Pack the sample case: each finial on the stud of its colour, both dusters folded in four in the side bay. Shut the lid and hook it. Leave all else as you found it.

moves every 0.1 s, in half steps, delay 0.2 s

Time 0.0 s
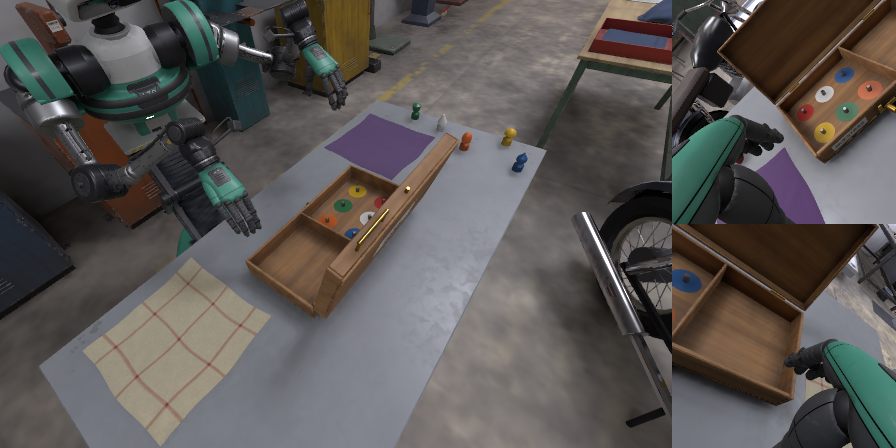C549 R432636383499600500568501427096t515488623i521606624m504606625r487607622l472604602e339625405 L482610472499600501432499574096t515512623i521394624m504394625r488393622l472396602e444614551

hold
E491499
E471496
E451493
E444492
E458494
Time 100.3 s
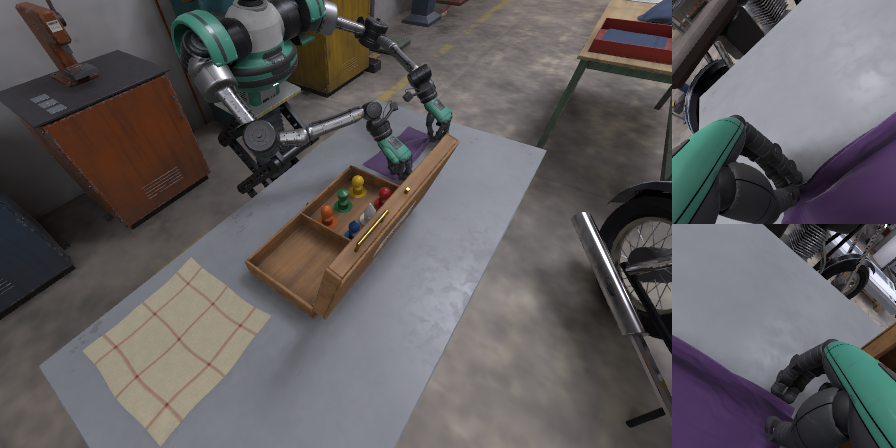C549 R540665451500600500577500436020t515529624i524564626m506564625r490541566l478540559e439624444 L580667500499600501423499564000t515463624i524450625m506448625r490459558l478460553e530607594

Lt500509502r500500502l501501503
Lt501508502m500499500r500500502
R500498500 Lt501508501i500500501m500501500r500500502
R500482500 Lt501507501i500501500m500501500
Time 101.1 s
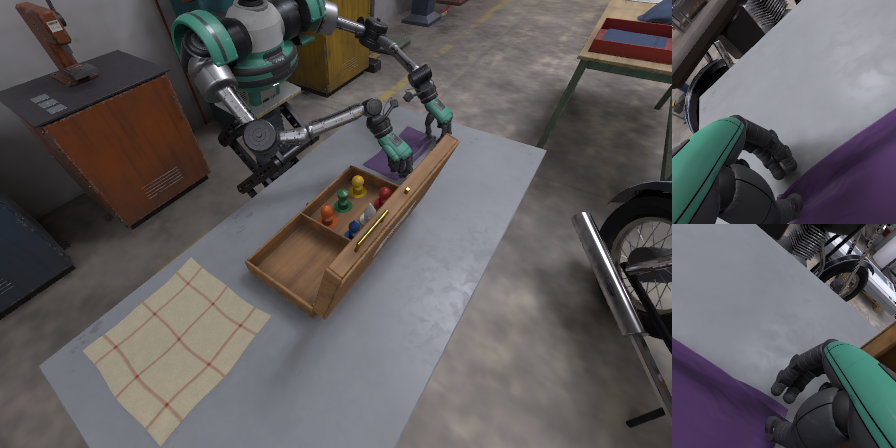C549 R540662451500600500577500436020t515529624i524564626m506564625r490541566l479539560e439623443 L580667500499600501423499564022t515472624i524435625m506436625r490460566l479461560e530607594

R499458518500462500500t500489500i500511500m500510500 L497456500498530501500t500499500i500497500m500496500
R499462528500462500500t500492500i500508500 L496460498500538500500t500505500i500491500m500491500
R501466537500460500500 L496460495500538500500t500507500i500490500m500490500
R500476543501460502500 L490464490500540500500
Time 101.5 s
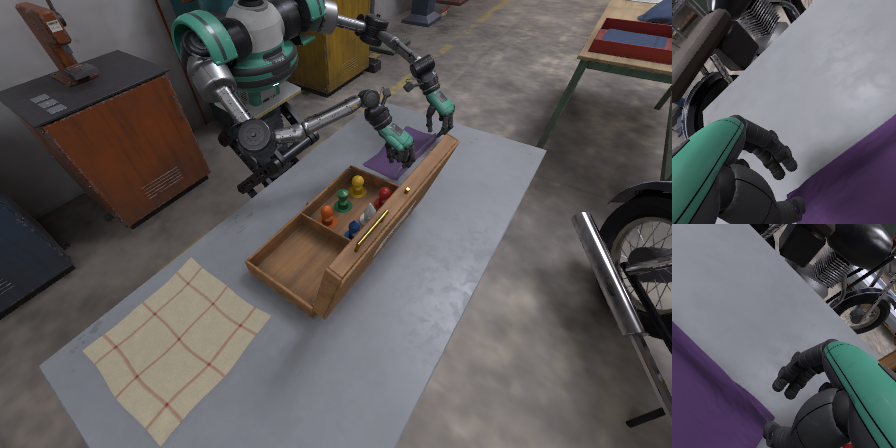C549 R540653452499600500590500457034t515522624i524571626m506572625r490541566l479539560e437620439 L580658500499600501431499572025t515475625i524435626m506435625r490460566l479461560e530604596

R498482547501462502500 L483466485500540500500
R498486550500462500500 L477470480500540500500
R498488550502460499500e505490496 L476474475498538501500
R499492548502460499500 L473482475500538500500
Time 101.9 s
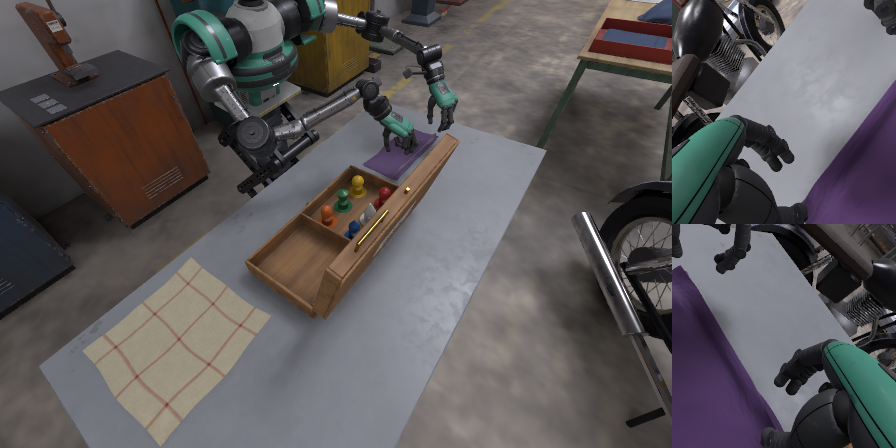C549 R539647461499600500599501484042t515519624i524575626m506575625r490541566l479539560e438618438 L578651498500600501454499589041t515481625i524425626m506425625r490460566l479461560e531601596

R498494547500462500500 L472486473500538500500
R498496550500462500500 L471490472500540500500
R498496550501462502500 L471492472500540500500
R499500551503460500500 L469494473500538500500
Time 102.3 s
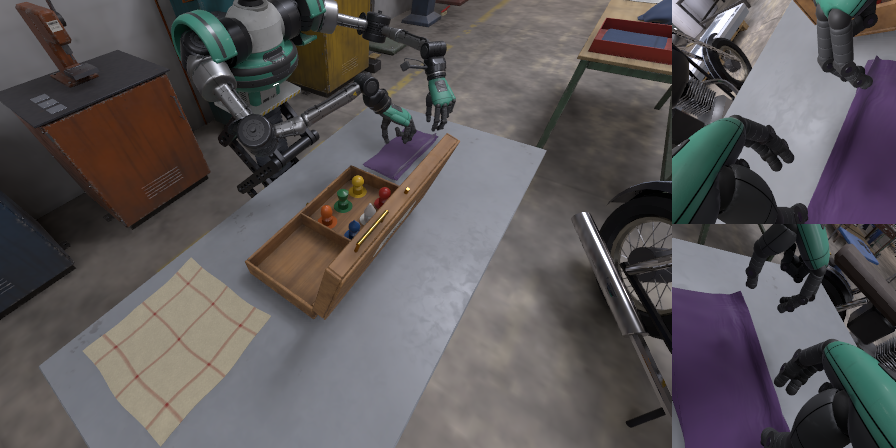C549 R539646471499600499599501512042t515519624i524575626m506575625r490541566l479539560e439617438 L572647493500600501480499598041t515482625i524425626m506425625r490460566l479461560e532601591

R499500548502460499500 L469496473501538502500
R498500544500462500500 L471498472501540502500
R499500541500462500500 L472500473500540500500
R499502538500462500500 L475500477500538500500e504496462
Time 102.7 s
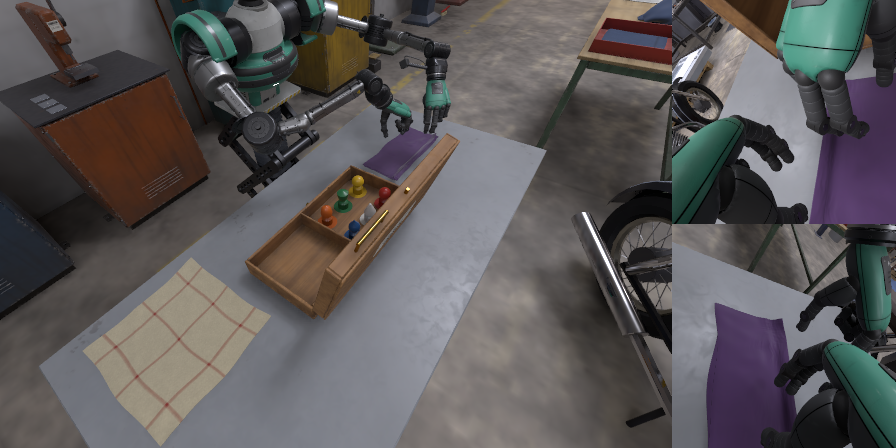C549 R539645482499600500592501540042t515519624i524575626m506575625r490541566l479539560e442616440 L566645487500600501508499600041t515482625i524425626m506425625r490460566l479461560e533602584

R498504537500462500500 L476500478500538500500
R497502532500462500500 L477500480500538500500
R499502528500462500500 L478502481500540500500
R499500518500474500500 L481504482500540500500
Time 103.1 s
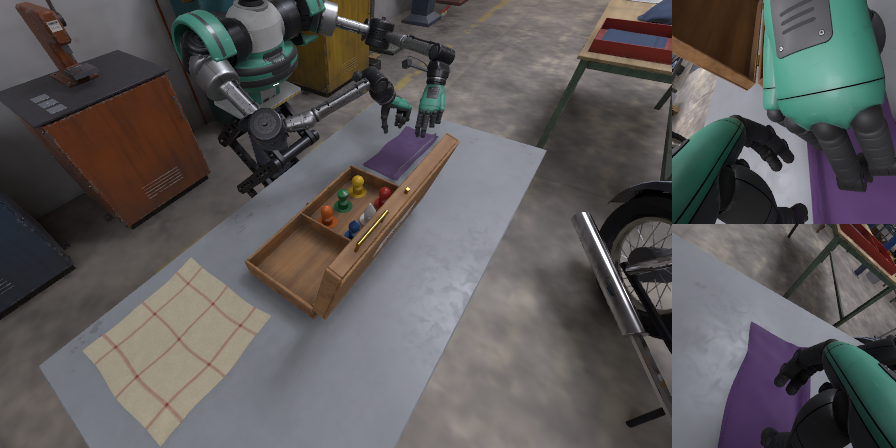C549 R539646490499600499577501563042t515519624i524575626m506575625r490541566l479539560e446615443 L561645482500600501536499593041t515482625i524425626m506425625r490460566l479461560e534602576

L482502483500536500500
L489500488500524500500
L495500496
hold
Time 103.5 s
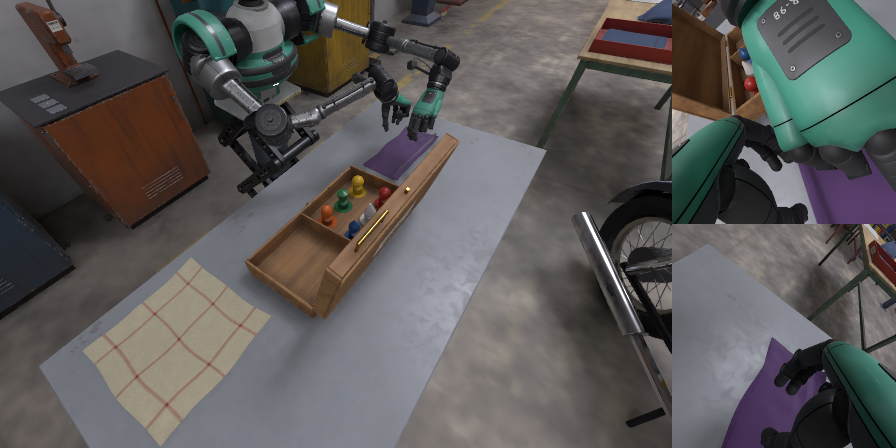C549 R538646494499600499564501577042t515519624i524575626m506575625r490541566l479539560e449614446 L557646478500600501561500579041t515482625i524425626m506425625r490460566l479461560e534602567

hold
hold
hold
hold
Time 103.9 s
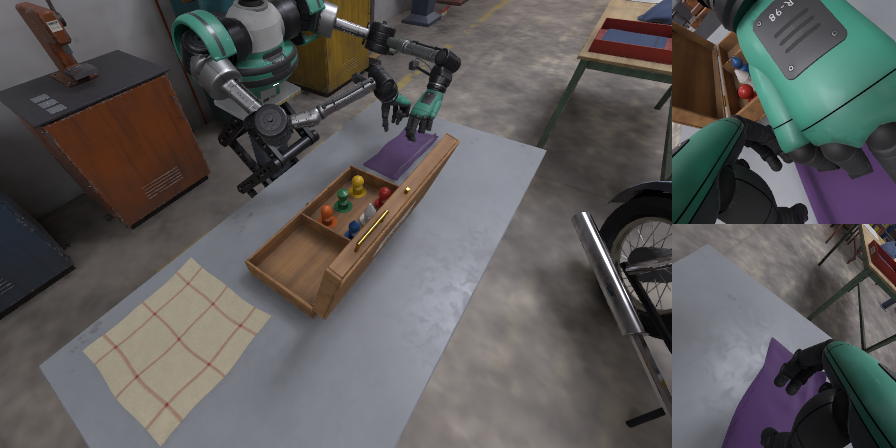C549 R538646494499600499564501577042t515519624i524575626m506575625r490541566l479539560e449614446 L556646477500600501564500577041t515482625i524425626m506425625r490460566l479461560e533602565

L500500500
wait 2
R500502500 L500504500
R509526498 L501528502
R516556498500498500500 L505558504
R519572495 L508574507500498500500
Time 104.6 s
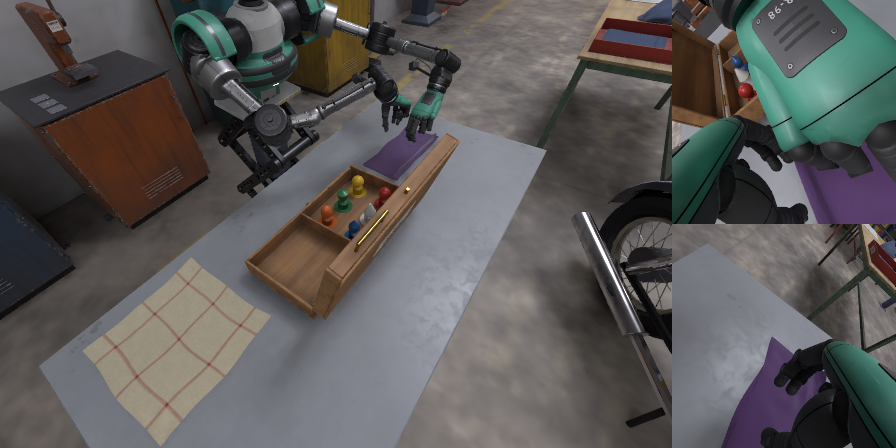C549 R538647494499600499564501577042t515519624i524575626m506575625r490541566l479539560e449615446 L556647477500600501564500577041t515482625i524425626m506425625r490460566l479461560e533602565

R519570495500498500500 L509572506
R512560499 L505562504500498500500
R504550499500498500500 L501552502
R500536500 L500534503
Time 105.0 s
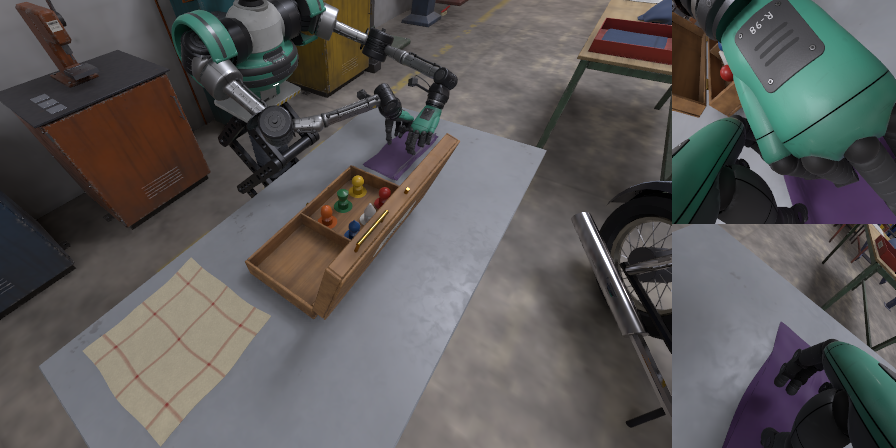C549 R542661493499600500563501578042t515519624i524575626m506575625r490541566l479539560e450618450 L558661478499600501563500578041t515482625i524425626m506425625r490460566l479461560e531607564

R500522500 L498520501
R499516498 L500516500
Li500499500m500499501
L501514502
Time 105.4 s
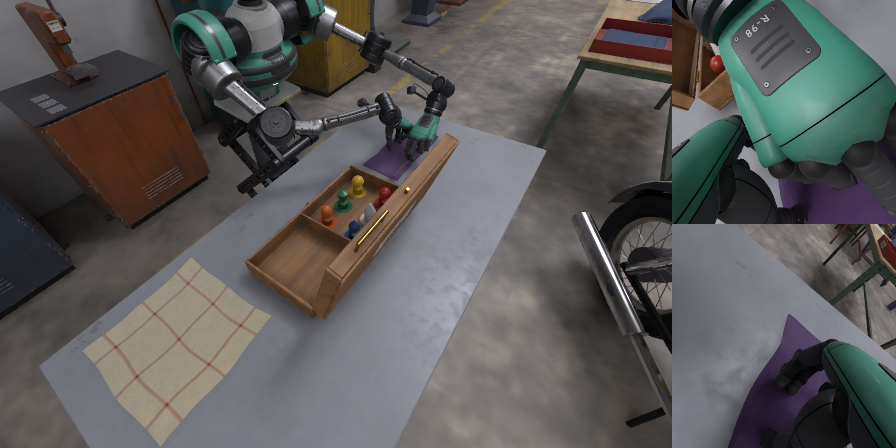C549 R543666493500600500563500578041t514518624i523574625m506575625r490541566l479539560e450620453 L558666478500600500563500578042t515482625i524426625m506426625r490460566l479461560e530610563

R499514498m500501501 Li500498500m501498501
R499514496t501501501i501502501 Lt500498500m501497501
R499512496t501503501i501499501m500499501 L501512502503500500500t500496500i500501500m500501501
Rt501505500i500496500m500495500 Lt500494500i500504501m500504501
Rt500506500i500494500 L501512502i500504500
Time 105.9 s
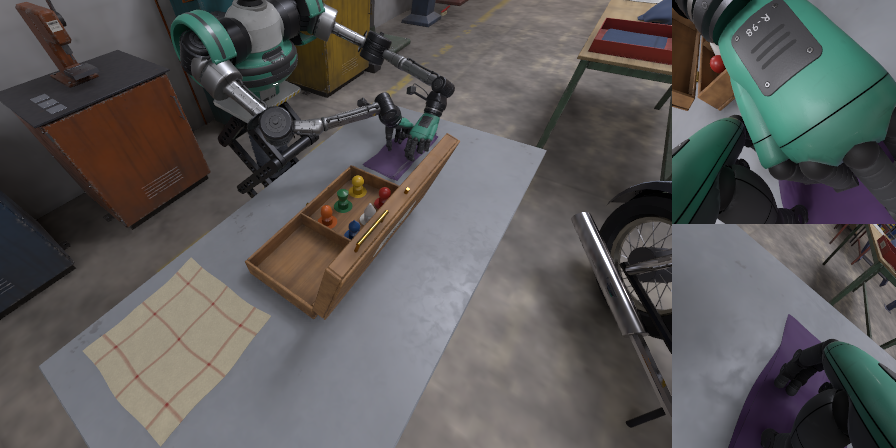C549 R543666493500600500563500578041t514518624i523574625m506574625r490541566l479539560e450620453 L558666478500600500563500578042t515483625i524426625m506426625r490460566l479461560e530610563

Rt500506500i500494500m500495500 Lt500494500i500505500m500504500
Rt500506500i500495500m500495500 Lt500495500i500506500m500505500
Rt501506500i500494500m500495500 Lt500495500
Rt501506500i500494500m500495500 Lt500494500i500506500m500504501
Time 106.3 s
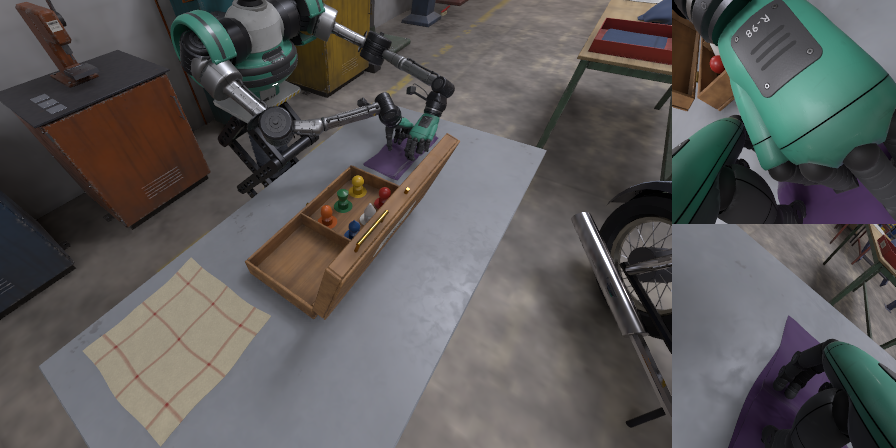C549 R543666493500600500563500578033t514522625i524570626m506570625r490541566l479539560e450620453 L558666478500600500563500578033t515478625i524429625m506430625r490460566l479461560e530610562

Rt501506500i500494500m500495500 Lt501494500i500506500m500504501
Rt500507500i500494500m500495500 Lt501494500i500506500m500505501
Rt500507500i500494500m500495500 Lt500494500i500506500m500505500
R500512497t500507500i500494500m500495500 Lt500494500i500506500m500505500
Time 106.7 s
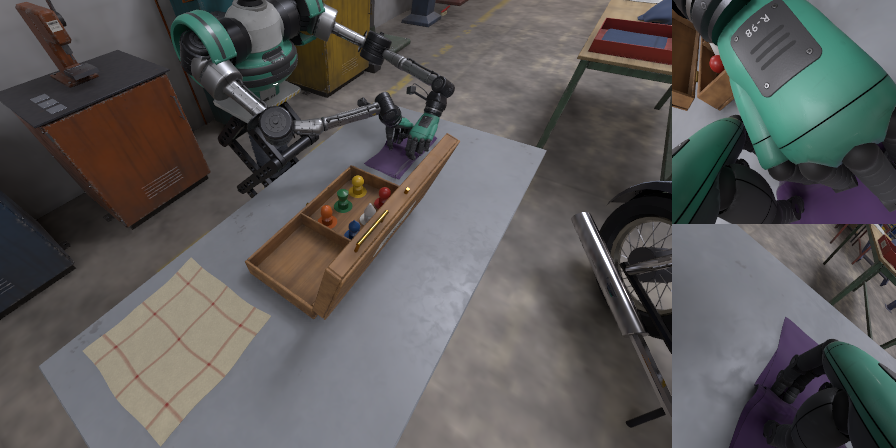C549 R543666493500600500563500578022t515526625i523563626m506563625r490541566l479539560e450620453 L558666478500600501563500578022t515473625i524436626m506436625r490460566l479461560e530610563

R500512497500500503500t501507499i500494500m500495500 Lt500493500i500506500m500505500
Rt501508499i500494500m500495500 Lt500492499i500507499m500505500
Rt501508499i500493499m500494499 Lt500492499i500507499m500505500
Rt500501499i500499499m500494499 Lt500497499i500507499m500505500
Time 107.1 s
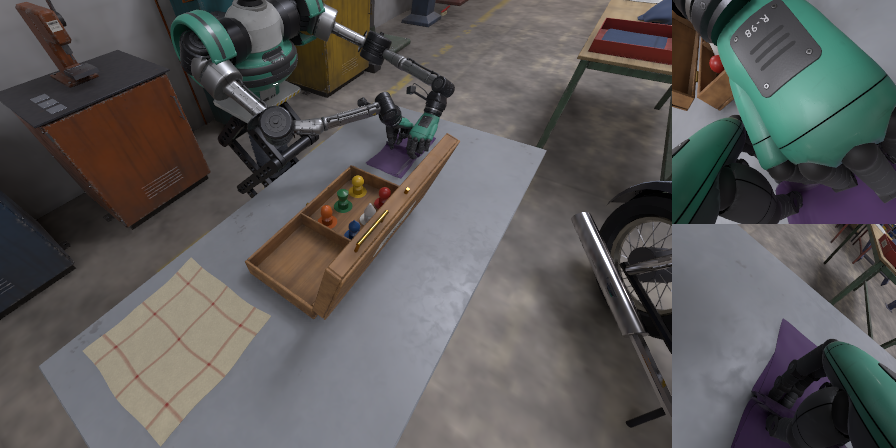C549 R543666493499600500563501578010t514532625i524556626m506558626r490541566l479539560e450619453 L558666478500600501563500578011t515468625i524443626m506441625r490460566l479461560e530610563

R499514498m500494499 L501512502m500501500
Rm500494500 Li499505499
Rt501503499i500499500m500499499 Lt501490498i498502499m500503499
Rt502510498i499496499m500497498r500500498l500501498 Lt501484495i498504498m499506497r500500498l500500498
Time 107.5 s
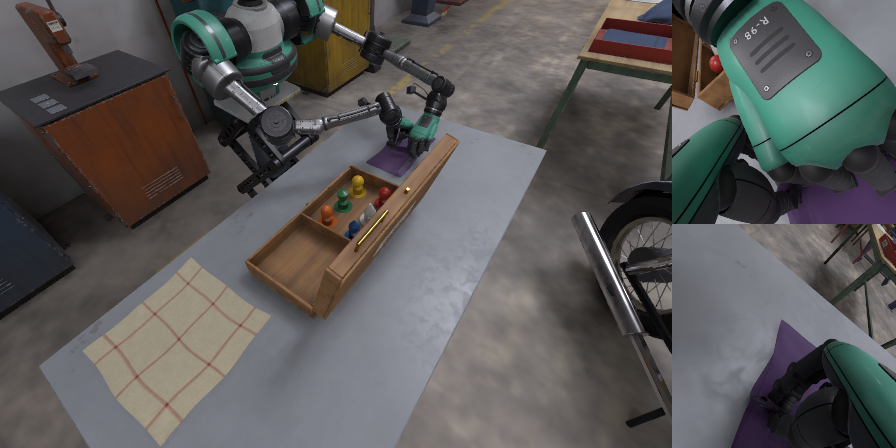C549 R543666493499600500563501578004t514534624i524553625m506553625r490541566l479539560e450619453 L558666478500600501563500578004t515467625i525450625m507445626r490460566l479461560e530610563

Rt502517495i499493498m499495496r500500497l500500497 Lt502479493i497507497m499509496r500500497
R499512496t503519494i498492497m499493496l501500497 Lt502480493r500500497l501500497
Rr500500497l501500497 L503512500r500500497
Rr500500497 Lr500500497l501499497
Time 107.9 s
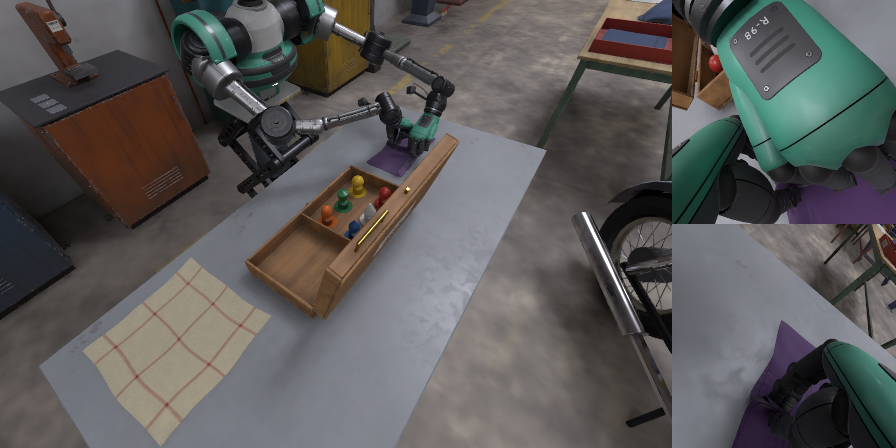C549 R543666493499600500563501578002t514535624i524553625m506552625r490541564l479539558e450619453 L558666478500600501563499578002t515464625i524449625m506446625r490460564l479461558e530610563

Rr500500497l500500498 Lr500500497
Rr500500497l500500498 Lr500500497l500500498
R500510497l500500498 L503508500r500499497l500500498
R500484497r500501497l500501498 L503482500t502480493l500500498
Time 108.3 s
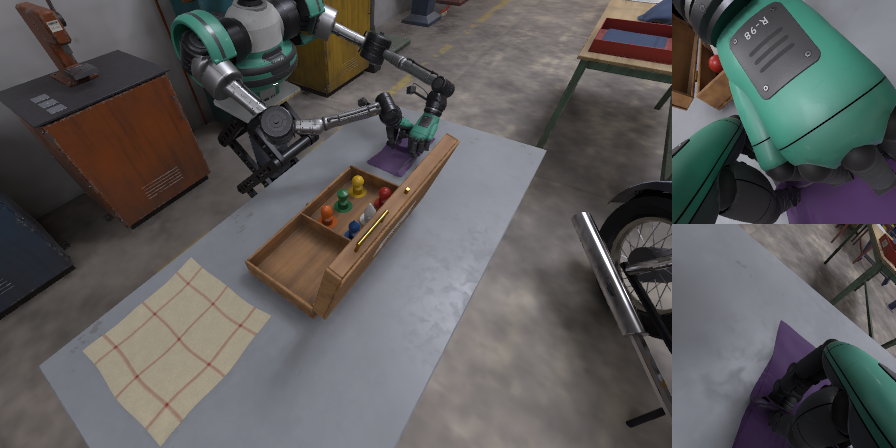C549 R543666493499600500563501578001t514536624i523552625m506552625r490540561l479539555e450619453 L558666478500600501563500578001t515464625i523450626m506446625r490460560l479460555e530610563

R500452497 L503448500l500499498
R502424499l500501499 L502422499r499499499
R498416501r499501498l500501499 L497414500i498509496l500499499
R498416501 L497414500497500500500r500499499l500499499
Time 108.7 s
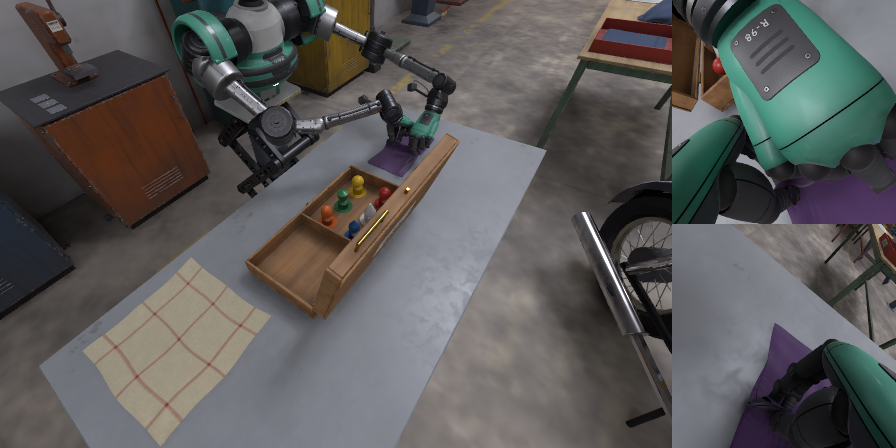C549 R543662493498600500563501578001t514536624i523552625m506553625r490541558l479540552e450618452 L558662478500600501563499578000t515463625i523449626m506447625r490459558l479460552e531608564

R500418500500500500500r500501499l500501499 L498414501r500499499
R503416500r500501499 L503412500l500499499e511464504
R504412502499500498500 L503410500500500500500r500499499e512460499
R508412504496500495500 L507412502498498497500e510462503
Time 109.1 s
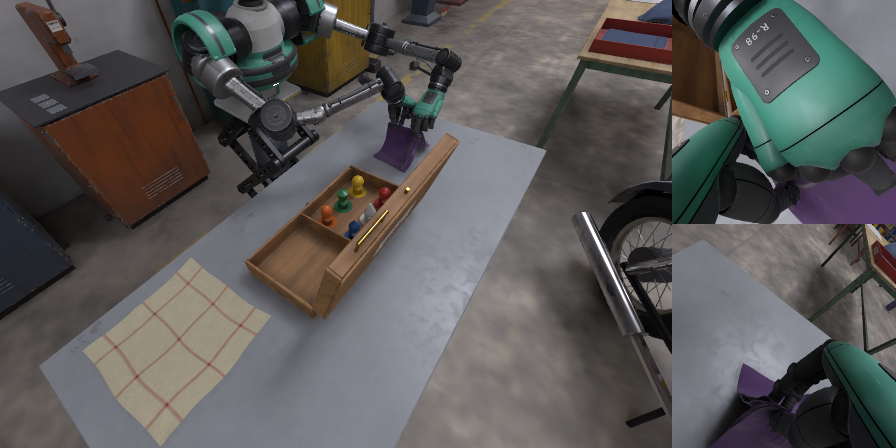C549 R543645493499600500563501578001t514536624i523552625m506553625r490542556l478541551e453612449 L558644478500600500563500578000t515463624i524449626m506446625r490458556l478459551e533603566

R512416503495500494500 L514416505494498492500
R518426507493498490500 L520426507492498489500
R526436511489498486500 L529436508489498486500
R535438513484496479500e520452507 L541438511485498481500
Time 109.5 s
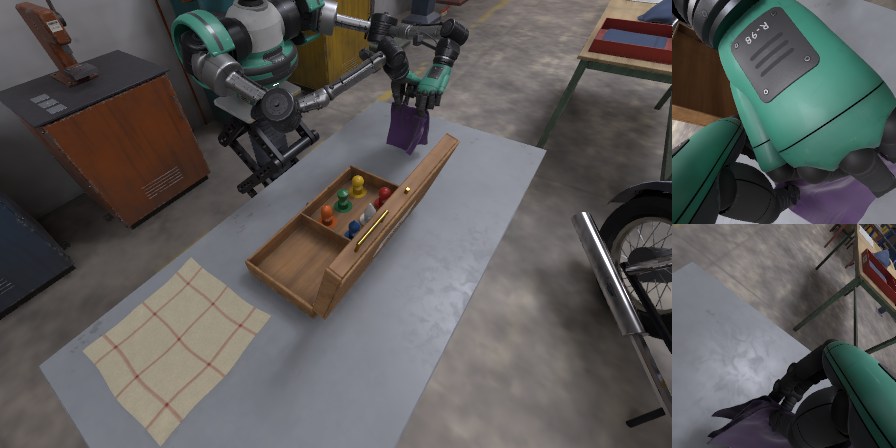C549 R545627493502600497563501578001t514536624i523552625m506553625r490543556l478542551e456604449 L560626479503600498562500579000t515463624i524449626m506446625r490457556l478458551e535595567

R542438516482496476500e521440504 L549440515482498476500
R530458510487498483500e511454502 L534458512485498484500
R512484506 L514484505
hold
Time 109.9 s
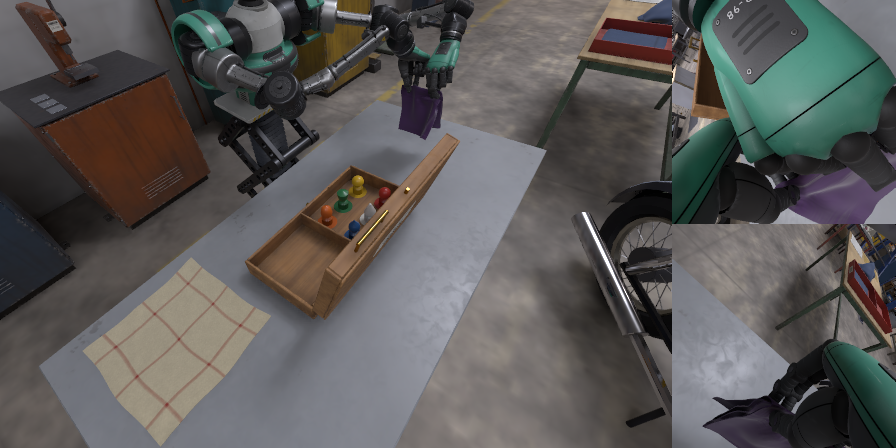C549 R552613495515598488561501579001t513536624i523552625m506553625r490543556l478542551e460594451 L568613481516598488561499579000t515462624i524449626m506446625r490457556l478458551e537591571

hold
hold
hold
B500499500
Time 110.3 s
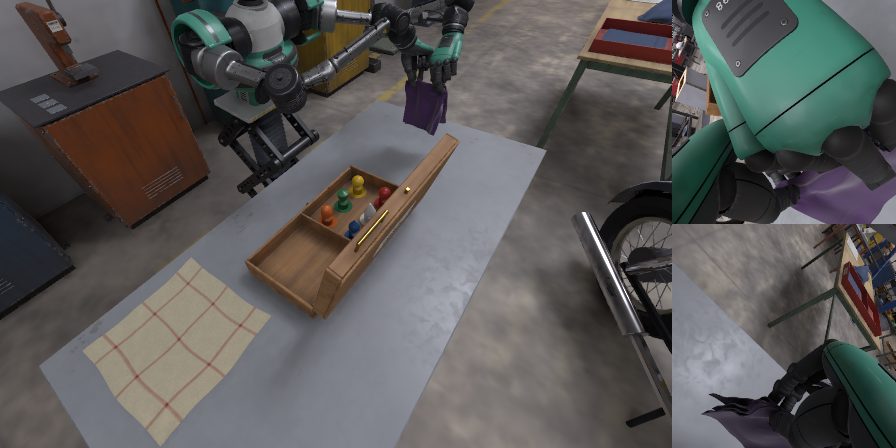C549 R554611495518597485561501579001t513536624i523552625m506553625r490543556l478542551e461592451 L570611481519597485560500580000t515462624i524449626m506446625r490457556l478458551e537590572

B500494500
B500487500
B500478500
B500470500
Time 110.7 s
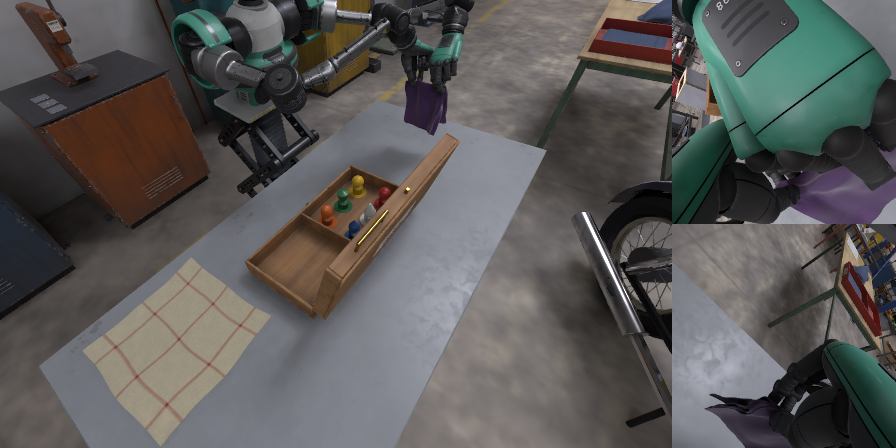C549 R554611495518597485561501579001t513536624i523552625m506553625r490543556l478542551e460592450 L570611481519597485560501580000t515462624i524449626m506446625r490457556l478458551e536590571

L496498495 B500462500
B500455501
B500449501
B501444501
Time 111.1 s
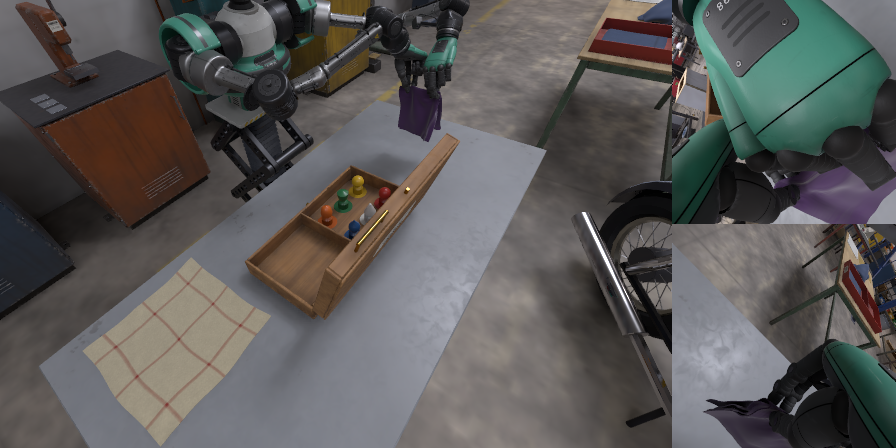C549 R547611486518597485561501579001t513536624i523552625m506553625r490543556l478542551e454592441 L563611472519597485560501580000t515462624i524449626m506446625r490457556l478458551e529590562

B501439500
B500435500
B500431500
R496498501499500498500 B500429501
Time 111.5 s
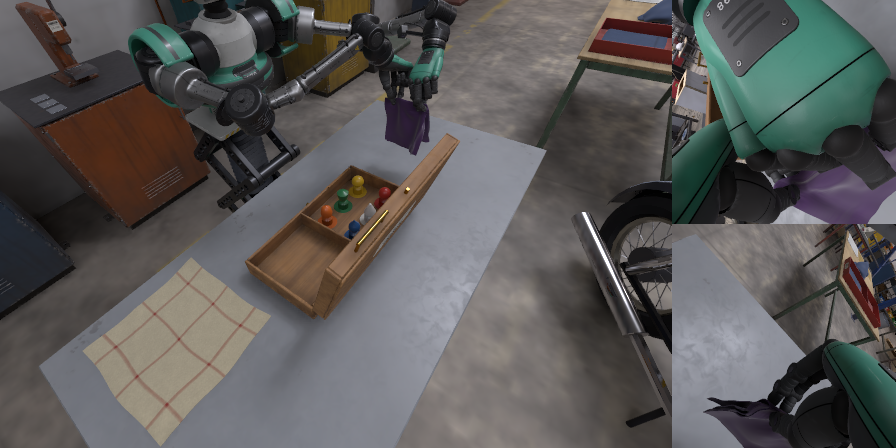C549 R533611468518597485561501579001t513536624i523552625m506553625r490543556l478542551e440592422 L550611454519597485560501580000t515462624i524449626m506446625r490457556l478458551e516590543

R497498500 B500428501
B500428501
B501429500
B501431500
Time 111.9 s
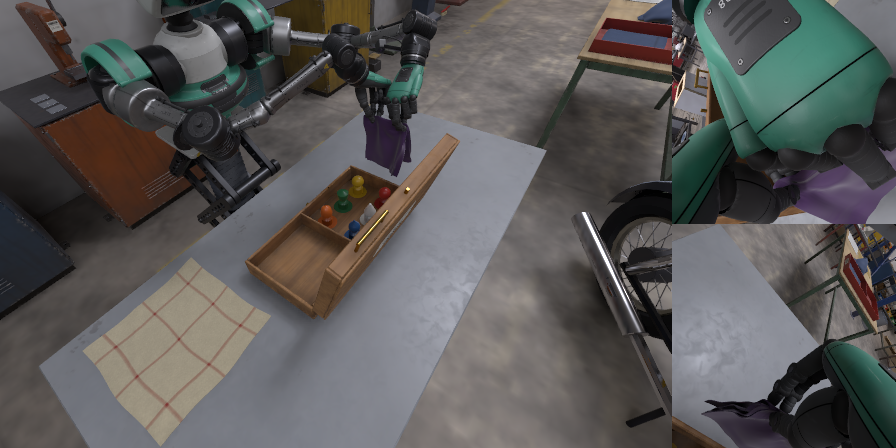C549 R516611444519597485561501580001t513536624i523552625m506553625r490543556l478542551e423592399 L532611430519597486560500580000t515462624i524449626m506446625r490457556l478458551e498590520

B500434500
R500498503 B500437501
B500441501
B500447501
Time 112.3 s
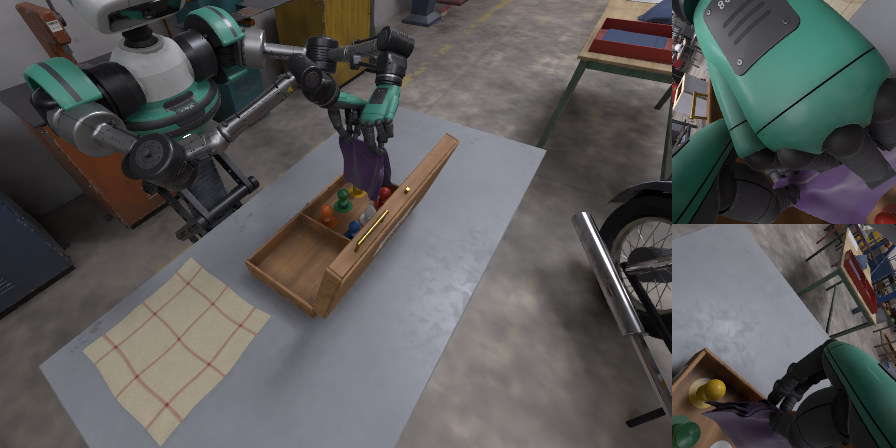C549 R499611420519597485561501580001t513536624i523552625m506553625r490543556l478542551e406592375 L515611406519597486560500580000t515462624i524449626m506446625r490457556l478458551e481590497

B500453500
B500460500
B500467500
B500475500
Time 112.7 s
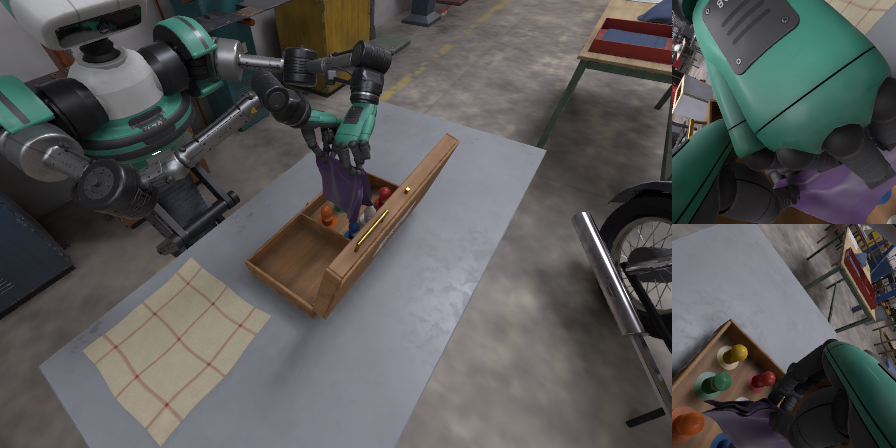C549 R485611402519597485560500580001t513536624i523552625m506553625r490543556l478542551e393592357 L501611388519597486560500580000t515462624i524449626m506446625r490457556l478458551e468590479

B500483500
B500491500
hold
hold
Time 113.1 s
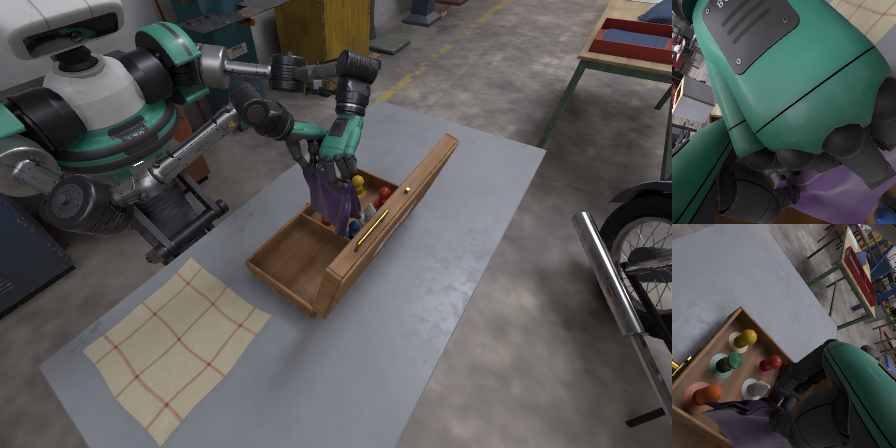C549 R478611393519597485560500580001t513536624i523552625m506553625r490543556l478542551e386592348 L495611379519597486560500580000t515462624i524449626m506446625r490457556l478458551e461590470

hold
hold
hold
hold
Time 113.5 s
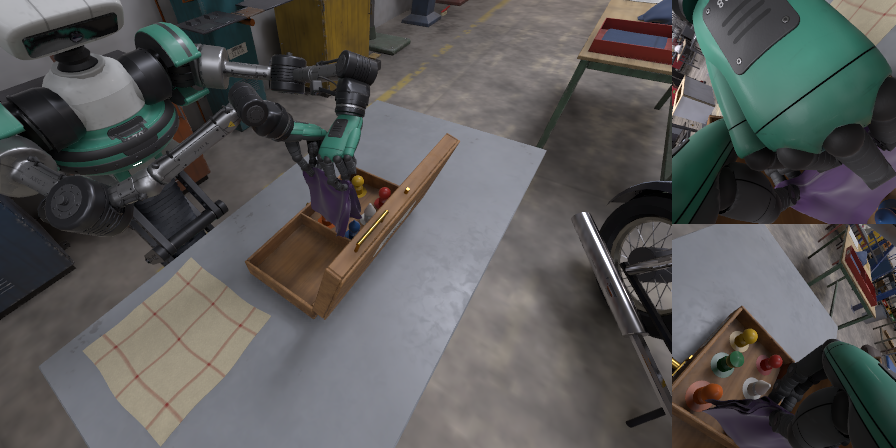C549 R479611394519597485560501580001t513536624i523552625m506553625r490543556l478542551e386592348 L495611379519597486560500580000t515462624i524449626m506446625r490457556l478458551e461590469

hold
hold
hold
hold
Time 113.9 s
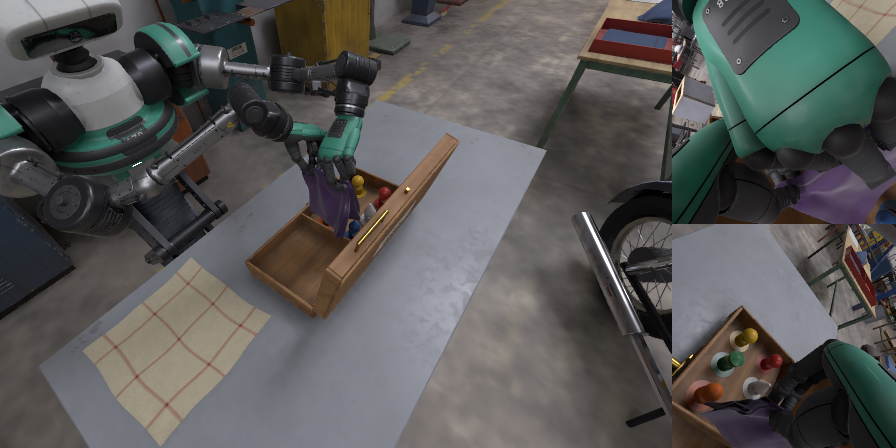C549 R478611393519597485560501580001t513536624i523552625m506553625r490543556l478542551e386592348 L495611379519597486560500580000t515462624i524449626m506446625r490457556l478458551e460590469

hold
R490526493 L491526492
R482554486 L485554484
R480570480502500499500 L482570479
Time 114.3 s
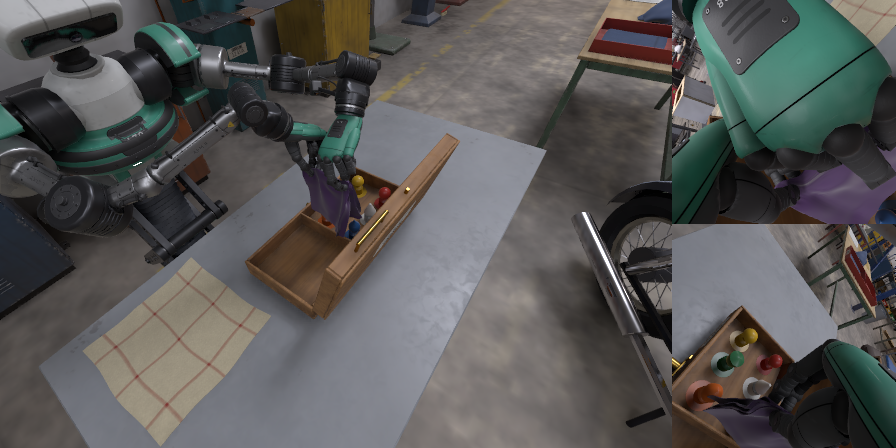C549 R478611393519597485560501580001t513536624i523552625m506553625r490543556l478542551e386592348 L495611379519597486560500580000t515462624i524449626m506446625r490457556l478458551e460590469

R480566480 L483566478
R480562480 L483564478
R480558480 L483560478
R480554477 L482556476500500497500
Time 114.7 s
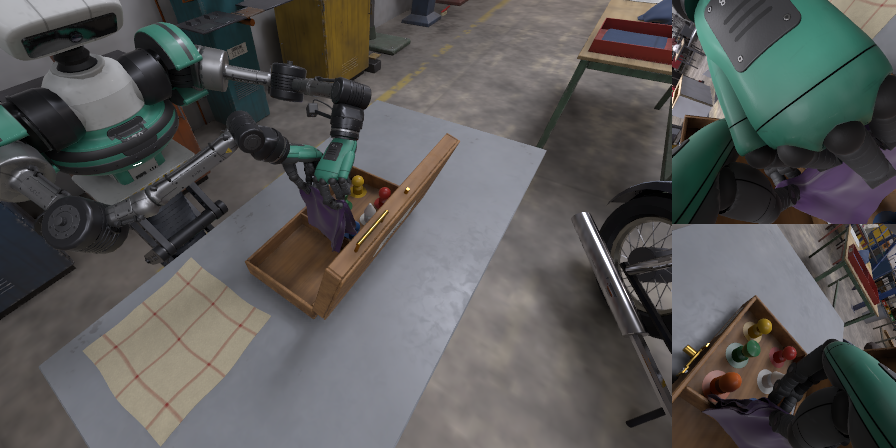C549 R475624390519597486560500580001t513536624i523552625m506553625r490543556l478542551e380600343 L491623375519597486560500580000t515462624i524449626m506446625r490457556l478458551e459596469

R479552476 L481552474
R476550471 L480550470
R474548469 L478548467e494516485
R474546469 L476546468e494514482
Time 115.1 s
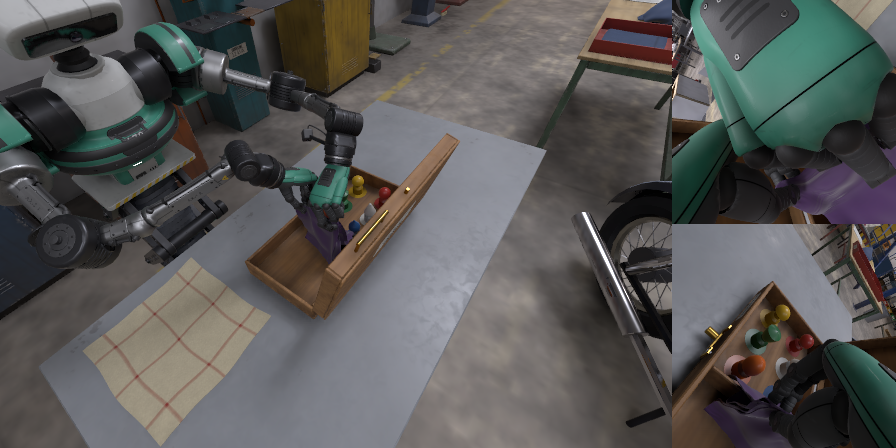C549 R471635385519597486560500580001t513536624i523552625m506553625r490543556l478542551e375607339 L487635371519597486560499580000t515462624i524449626m506446625r490457556l478458551e458602467

R476544471 L477544470e491514482
R476542471 L480542470e490516480
R476542471 L479540468
R476540471 L478542471
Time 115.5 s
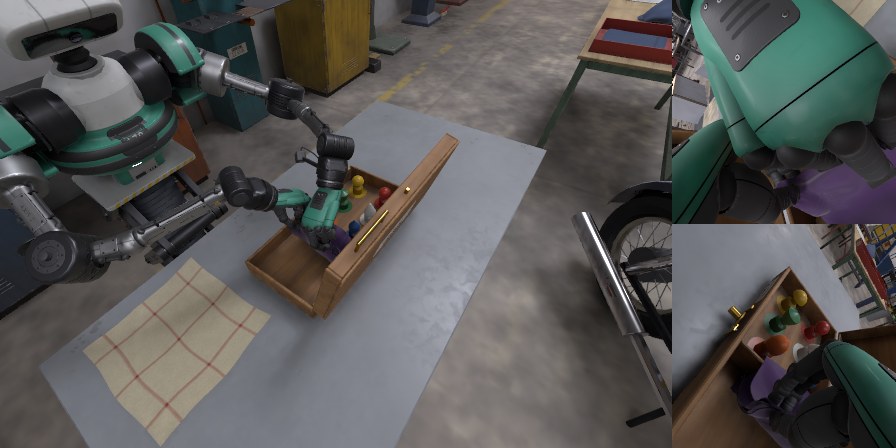C549 R466645378519597486560500580001t513536624i523552625m506553625r490543556l478542551e368612336 L482645364519597486560499580000t515462624i524449626m506446625r490457556l478458551e456605464

R476538471 L479538468
R476538471 L480536470
R476538471 L478536471
R477538472 L478538471
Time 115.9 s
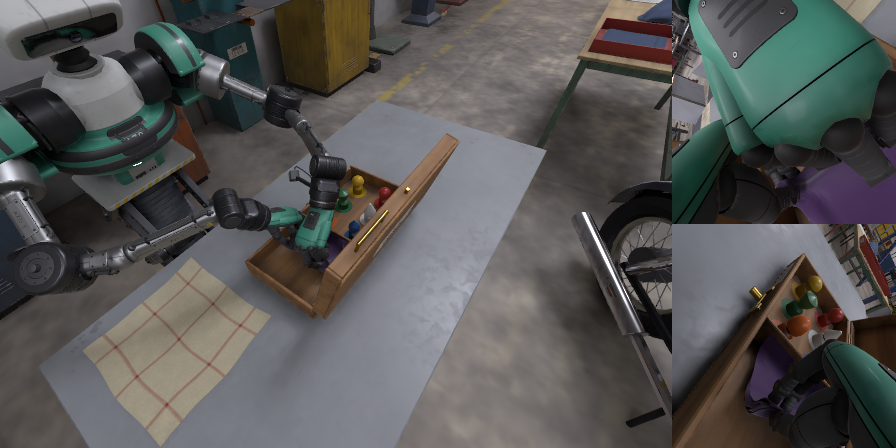C549 R462653372519597486560500580001t513536624i523552625m506553625r490543556l478542551e361616333 L478653358519597486560499580000t515462624i524449626m506447625r490457556l478458551e454608459

R478534474e473506488 L482536473
R485522484 L490522483
L497508492
hold
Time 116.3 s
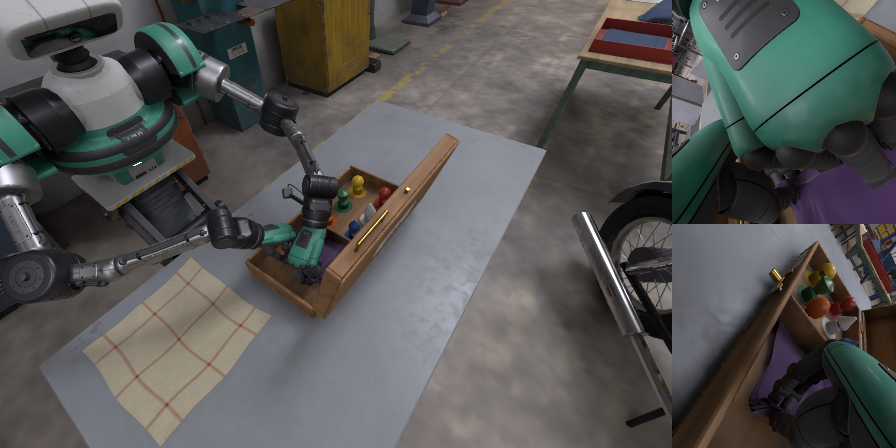C549 R457661366519597486560500580001t513536624i523552625m506553625r490543556l478542551e355618330 L473661352519597486560500580000t515462624i524449626m506446625r490457556l478458551e452611454

R498500501
R500500500
hold
hold
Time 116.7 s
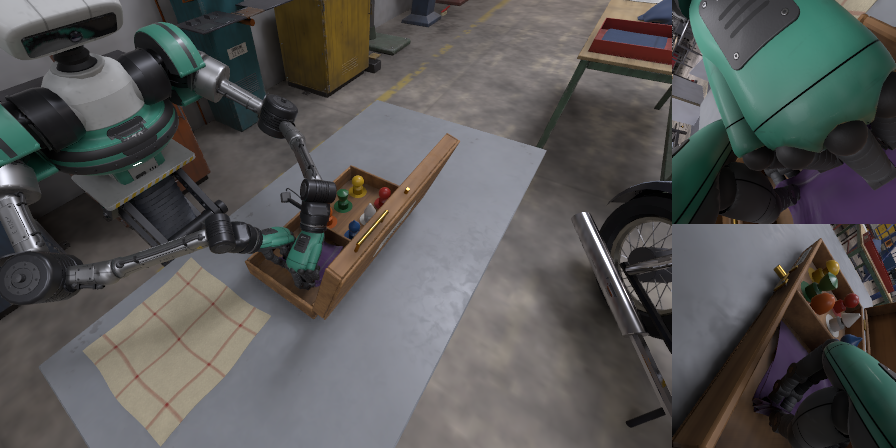C549 R456662366519597486560500580001t513536624i523552625m506553625r490543556l478542551e355618330 L473662351519597486560500580000t515462624i524449626m506446625r490457556l478458551e451612453

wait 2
Rt503513496i499496498m500495497r500500501l500500501
Rt502503499i500504500m500503499r500497503l501497503
Rt502495500i501511500m500510499r500498506l501498505
Rt502492501i501511501m500511500r500499508l501498507
Rt501491501i500510501
Rt500496500i500507500r500500504
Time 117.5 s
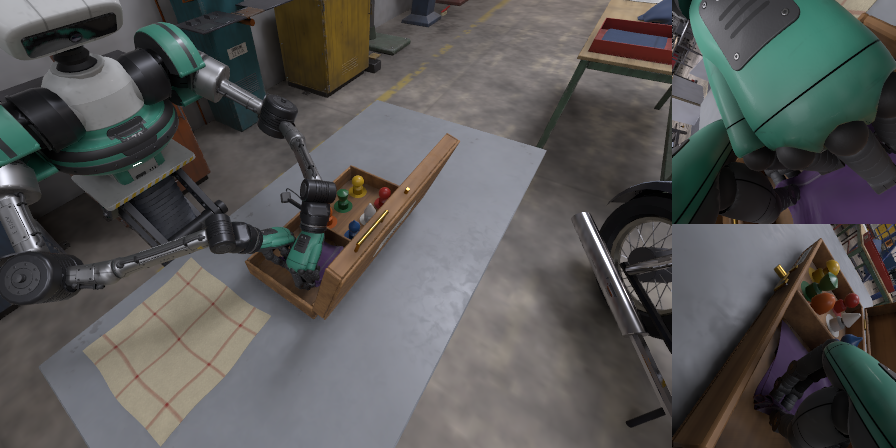C549 R456662366519597486560500580005t514536624i523556625m506557625r490540559l479539554e355618330 L473662351520597486560500580000t515462624i524449626m506446625r490457556l478458551e451612453

Rt500499500l500500501
R500496500
R500478500m500499500
R499452498500502500500i500499500
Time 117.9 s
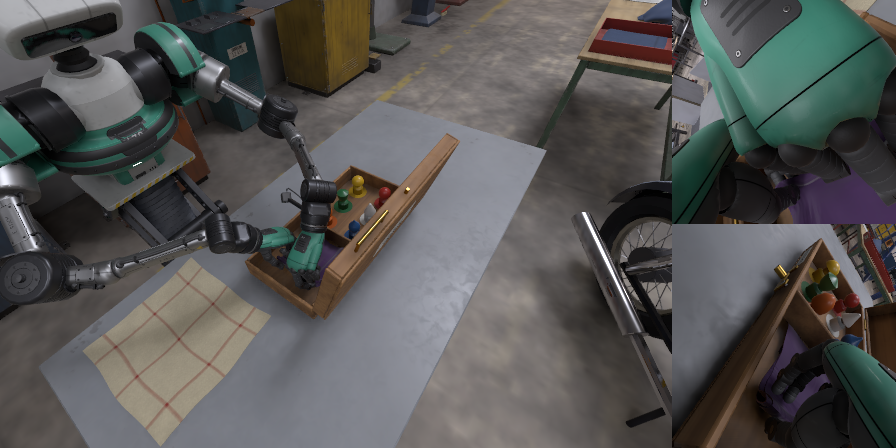C549 R456662366519597486560500580022t515529624i524566625m506565625r490540566l479539559e355618330 L473662351520597486560500580000t515462624i524449626m506446625r490457556l478458551e451612453

R490434490503514500500i500497500
R476432478506528501500t500498500i500500501m500503500
R457444460507536500500t500492500i500506500m500509500
R442460446508538501500t500490500i500509500m500511500
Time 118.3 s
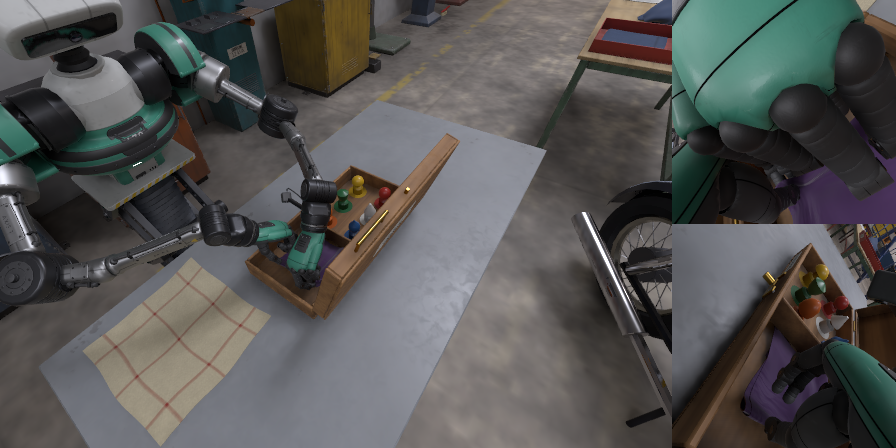C549 R456654365519597486563499577021t515529624i524566625m506564625r490540566l479539559e354616328 L473662351520597486560500580000t515462624i524449626m506446625r490457556l478458551e451612453

R432474436507538502500t500492500
R429482433507538502500i500504500
R427490433507538502500
R428492434507538502500e410476477
